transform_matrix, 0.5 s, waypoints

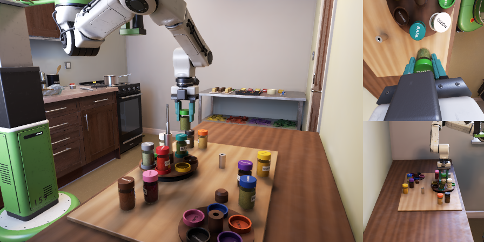R 661 159 172, 0 0 -100, -100 -8 0, 41. Base. Camera 1017 -684 386, -39 89 -24, 92 40 -1
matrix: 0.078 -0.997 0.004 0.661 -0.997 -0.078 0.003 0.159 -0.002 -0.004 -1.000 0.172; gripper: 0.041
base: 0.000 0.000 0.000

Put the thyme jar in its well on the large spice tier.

matrix: 0.078 -0.997 0.000 0.598 -0.997 -0.078 0.002 0.059 -0.002 0.000 -1.000 0.198; gripper: 0.031
